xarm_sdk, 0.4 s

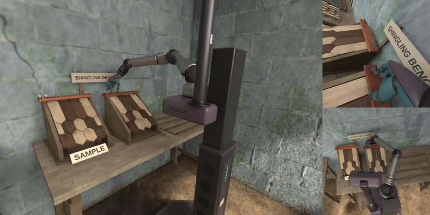R 724 117 1083, 1 0 -100, 68 74 1, 32, tips 15 17 124, 14 83 126, 6 44 75, -9 40 66, -21 39 59. Base. Camera -386 706 1264, 68 -69 -25, -71 -71 4
arm.set_servo_cartesian([724.3, 116.5, 1082.7, 179.6, 0.1, 137.4])
arm.set_gripper_position(283)
arm.move_thumb(15.1, 16.6, 124.3)
arm.move_index(14.2, 83.3, 125.6)
arm.move_middle(6.2, 43.8, 74.6)
arm.move_ring(-9.5, 40.2, 65.9)
arm.move_little(-21.5, 39.1, 59.2)
base.move(0.0, 0.0, 0.0)

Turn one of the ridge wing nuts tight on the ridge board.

arm.set_servo_cartesian([704.5, 147.0, 1082.8, 179.8, 0.1, 137.4])
arm.set_gripper_position(247)
arm.move_thumb(15.0, 16.5, 124.3)
arm.move_index(14.9, 74.7, 124.7)
arm.move_middle(6.1, 43.7, 74.1)
arm.move_little(-20.9, 38.9, 58.9)
base.move(0.1, -0.1, 0.0)
